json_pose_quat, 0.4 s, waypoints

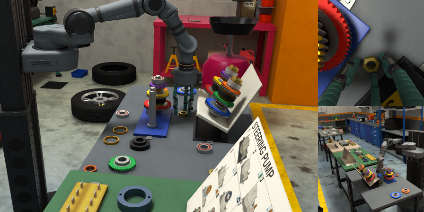R 606 -53 -19, 0 0 -100, 46 89 0, 54. Base. Camera 216 -1430 583, 18 91 -38, 98 -19 2
{"arm": {"position": [0.606, -0.053, -0.019], "rotation": [0.000, -0.236, -0.972, 0.002], "gripper": 0.054}, "base": [0.000, 0.000, 0.000]}

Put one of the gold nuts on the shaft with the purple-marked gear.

{"arm": {"position": [0.607, -0.053, -0.023], "rotation": [-0.001, -0.236, -0.972, 0.002], "gripper": 0.026}}
